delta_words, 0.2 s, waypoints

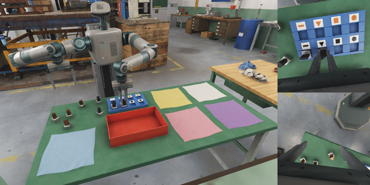R -540 495 974, 0 100 0, 87 0 49, 128. L -117 598 883, 1 100 0, 96 0 28, 21. Base. Camera 653, -1 51 86, 100 3 0

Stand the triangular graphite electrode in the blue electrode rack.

R right 0 tipaway 0 L up 15 ccw 1 tipleft 1 open 23 B500500500
